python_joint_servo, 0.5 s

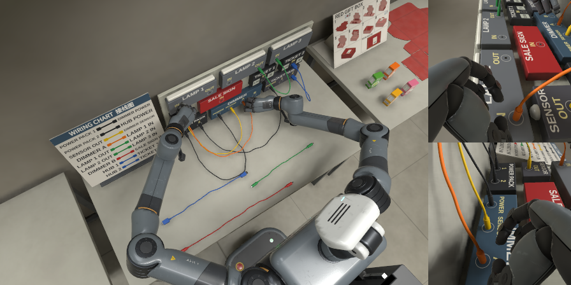R joints 31 67 -59 80 10 19 4, 684 -317 74, 79 -2 -61, 20 95 23, 9, tips 17 28 107, 25 64 109, 6 44 74, -13 40 66. L joints 86 60 -96 89 -8 2 52, 719 34 287, 78 -11 -62, -4 98 -21, 9, tips 17 -28 108, 26 -64 109, 6 -43 75, -13 -40 66. Torso joints 642. Base. Camera 162 286 1279, 34 -26 -90, -60 -80 0
right.servo_j([0.539, 1.170, -1.026, 1.394, 0.167, 0.324, 0.077])
right.gripper.move(0.009)
right.move_thumb(0.017, 0.028, 0.107)
right.move_index(0.025, 0.064, 0.109)
right.move_middle(0.006, 0.044, 0.074)
right.move_ring(-0.013, 0.040, 0.066)
left.servo_j([1.508, 1.045, -1.674, 1.560, -0.134, 0.039, 0.912])
left.gripper.move(0.009)
left.move_thumb(0.017, -0.028, 0.108)
left.move_index(0.026, -0.064, 0.109)
left.move_middle(0.006, -0.043, 0.075)
left.move_ring(-0.013, -0.040, 0.066)
torso.move(0.642)
base.move(0.000, 0.000, 0.000)

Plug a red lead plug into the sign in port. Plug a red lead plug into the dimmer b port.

right.servo_j([0.501, 1.207, -0.991, 1.453, 0.169, 0.306, 0.076])
right.gripper.move(0.010)
right.move_thumb(0.017, 0.027, 0.107)
right.move_index(0.026, 0.064, 0.109)
right.move_ring(-0.013, 0.040, 0.067)
left.servo_j([1.534, 1.084, -1.694, 1.606, -0.133, 0.032, 0.927])
left.move_thumb(0.017, -0.027, 0.108)
left.move_index(0.026, -0.065, 0.109)
left.move_middle(0.006, -0.044, 0.074)
